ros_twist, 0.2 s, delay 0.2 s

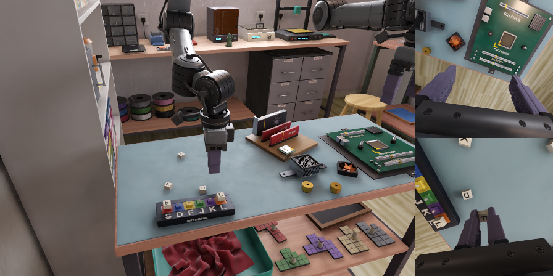R 397 -334 59, 0 0 -100, -93 36 0, 17. L 524 139 217, 0 0 -100, 0 100 0, 94. Base. Camera 908 -599 472, -78 38 -50, 43 90 0

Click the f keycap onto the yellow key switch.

right_twist: {linear: {x: 0.118, y: -0.166, z: -0.010}, angular: {x: 0.00, y: -0.01, z: 0.24}}
right_gripper: {position: 0.000}
left_twist: {linear: {x: 0.000, y: 0.000, z: 0.000}, angular: {x: 0.00, y: 0.00, z: 0.00}}
left_gripper: {position: 0.094}
cmd_vel: {linear: {x: 0.000, y: 0.000}, angular: {z: 0.00}}
